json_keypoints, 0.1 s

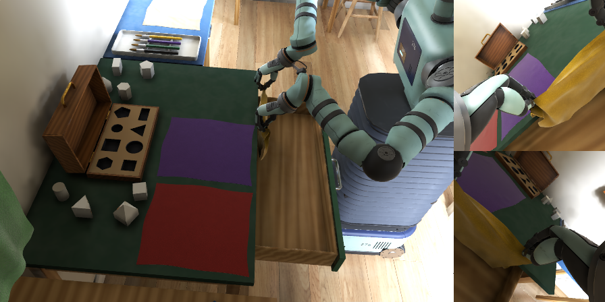R 547 6 876, 0 0 -100, 100 -2 0, 0, tips 15 42 101, 18 53 105, 5 49 104. L 556 195 875, 0 0 -100, -100 2 0, 0, tips 12 -42 100, 19 -44 106, 3 -40 107. Base. Camera 681 1032 1728, -1 -65 -76, -100 -4 5
{"right": {"points": [547.0, 6.4, 995.5, 537.2, 6.4, 875.5, 557.2, 6.0, 875.5], "thumb": [15.3, 42.2, 101.3], "index": [18.1, 52.7, 104.6], "middle": [5.0, 49.2, 104.0]}, "left": {"points": [556.1, 195.1, 994.8, 546.2, 195.3, 874.8, 566.2, 195.0, 874.8], "thumb": [12.3, -42.0, 100.3], "index": [19.4, -43.6, 106.0], "middle": [3.0, -39.6, 106.6]}, "base": [0.0, 0.0, 0.000]}

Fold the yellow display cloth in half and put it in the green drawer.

{"right": {"points": [546.6, 5.7, 988.0, 536.6, 5.7, 868.0, 556.6, 5.2, 868.0], "thumb": [19.2, 72.9, 78.1], "index": [16.3, 27.5, 92.2], "middle": [3.6, 38.3, 98.8]}, "left": {"points": [556.0, 195.6, 988.1, 546.2, 195.9, 868.1, 566.1, 195.6, 868.1], "thumb": [18.3, -70.1, 79.0], "index": [14.0, -12.6, 86.7], "middle": [5.8, -23.0, 95.6]}, "base": [0.0, -0.1, 0.000]}
